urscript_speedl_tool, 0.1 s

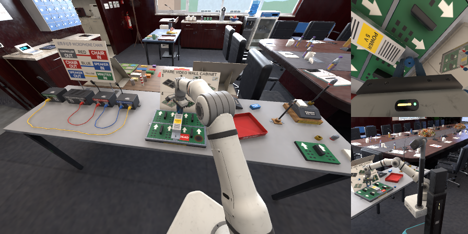R 29 574 614, 0 100 0, -55 0 83, 27. Base. Camera 1428, 0 71 70, 100 0 0

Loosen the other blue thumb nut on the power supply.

speedl(in_tool([-0.002, 0.004, -0.011, 0.00, 0.00, -2.19]), a=5)
rq_move(255)
set_base([0.000, 0.000, 0.00])
